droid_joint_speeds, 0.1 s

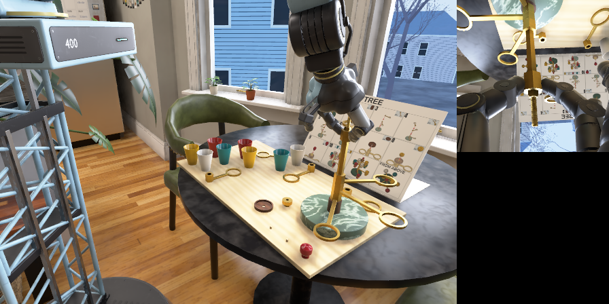R joints 0 47 -1 118 -71 -28 -54, 728 128 271, 40 41 -82, -63 78 8, 17, tips 0 -22 175, 30 94 176, 0 19 177, -30 96 176. Torso joints 728. Base. Camera 531 -562 513, -11 91 -41, 99 12 -1

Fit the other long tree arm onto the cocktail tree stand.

[-0.08, 0.32, -0.09, -0.11, 0.35, -0.15, -0.35, 0.98, 0.000, 0.000, 0.000, 0.000, 0.000, 0.000, 0.000, 0.000, 0.000, 0.000, 0.000, 0.000, 0.001, 0.000, 0.000, 0.00]
